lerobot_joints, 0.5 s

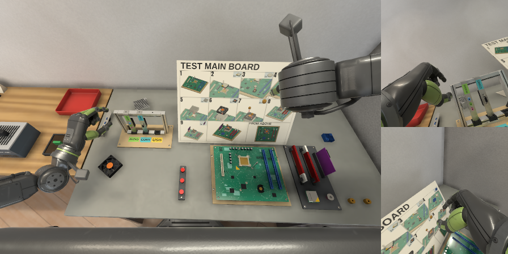R joints 122 48 -117 141 -118 106 -6, 420 -245 273, 56 9 -83, 23 -97 5, 19, tips 15 23 125, 15 70 125, 6 44 74, -10 40 66, -21 39 60. L joints 7 80 -57 119 91 51 -14, 431 281 138, 77 -43 -48, -55 -7 -83, 19, tips 15 -23 124, 15 -70 125, 6 -44 74, -10 -40 66, -21 -39 59. Torso joints 450. Base. Head 0 56. Camera 92 1 587, 56 0 -83, 0 -100 0
{"right_j1.pos": 122.4, "right_j2.pos": 48.3, "right_j3.pos": -116.6, "right_j4.pos": 141.1, "right_j5.pos": -117.7, "right_j6.pos": 105.6, "right_j7.pos": -6.2, "right_grip.pos": 19, "right_thumb_x.pos": 14.6, "right_thumb_y.pos": 23.3, "right_thumb_z.pos": 124.7, "right_index_x.pos": 15.4, "right_index_y.pos": 70.3, "right_index_z.pos": 125.3, "right_middle_x.pos": 5.9, "right_middle_y.pos": 43.5, "right_middle_z.pos": 74.2, "right_ring_x.pos": -9.6, "right_ring_y.pos": 39.9, "right_ring_z.pos": 66.0, "right_little_x.pos": -21.5, "right_little_y.pos": 38.8, "right_little_z.pos": 59.7, "left_j1.pos": 6.8, "left_j2.pos": 80.4, "left_j3.pos": -56.8, "left_j4.pos": 118.9, "left_j5.pos": 90.9, "left_j6.pos": 50.7, "left_j7.pos": -14.4, "left_grip.pos": 20, "left_thumb_x.pos": 14.6, "left_thumb_y.pos": -23.1, "left_thumb_z.pos": 124.2, "left_index_x.pos": 15.3, "left_index_y.pos": -70.3, "left_index_z.pos": 125.0, "left_middle_x.pos": 6.3, "left_middle_y.pos": -43.7, "left_middle_z.pos": 74.4, "left_ring_x.pos": -9.6, "left_ring_y.pos": -40.1, "left_ring_z.pos": 65.7, "left_little_x.pos": -21.5, "left_little_y.pos": -39.4, "left_little_z.pos": 59.0, "t1.pos": 450.3, "forward.pos": 0.0, "left.pos": 0.0, "turn_left.pos": 0.0, "pan.pos": 0.0, "tilt.pos": 56.1}

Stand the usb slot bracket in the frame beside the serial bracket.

{"right_j1.pos": 122.4, "right_j2.pos": 48.3, "right_j3.pos": -116.6, "right_j4.pos": 141.1, "right_j5.pos": -117.7, "right_j6.pos": 105.5, "right_j7.pos": -6.2, "right_grip.pos": 19, "right_thumb_x.pos": 15.0, "right_thumb_y.pos": 22.9, "right_thumb_z.pos": 124.8, "right_index_x.pos": 14.4, "right_index_y.pos": 69.8, "right_index_z.pos": 125.3, "right_middle_x.pos": 5.7, "right_middle_y.pos": 43.8, "right_middle_z.pos": 73.4, "right_ring_x.pos": -9.7, "right_ring_y.pos": 39.8, "right_ring_z.pos": 66.0, "right_little_x.pos": -21.0, "right_little_y.pos": 38.9, "right_little_z.pos": 59.2, "left_j1.pos": 12.5, "left_j2.pos": 85.2, "left_j3.pos": -55.5, "left_j4.pos": 110.1, "left_j5.pos": 65.7, "left_j6.pos": 36.7, "left_j7.pos": 1.5, "left_grip.pos": 20, "left_thumb_x.pos": 14.8, "left_thumb_y.pos": -23.0, "left_thumb_z.pos": 124.2, "left_index_x.pos": 15.2, "left_index_y.pos": -70.4, "left_index_z.pos": 125.0, "left_middle_x.pos": 6.3, "left_middle_y.pos": -43.7, "left_middle_z.pos": 74.5, "left_ring_x.pos": -9.6, "left_ring_y.pos": -40.0, "left_ring_z.pos": 65.8, "left_little_x.pos": -21.6, "left_little_y.pos": -39.6, "left_little_z.pos": 58.5, "t1.pos": 450.3, "forward.pos": -0.1, "left.pos": 0.1, "turn_left.pos": 0.0, "pan.pos": 0.0, "tilt.pos": 56.1}
